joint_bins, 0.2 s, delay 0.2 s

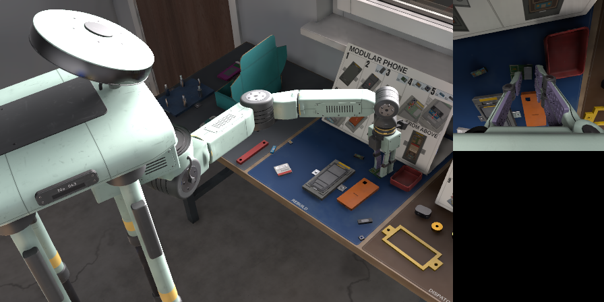R joints -31 82 85 69 99 92 -43, 857 -39 37, 0 0 -100, 10 -99 0, 24. Torso joints 619. Base. Camera -11 -1054 1315, 26 70 -66, 89 -45 -13

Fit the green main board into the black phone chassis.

128 128 128 128 128 128 128 52 128 128 128 128
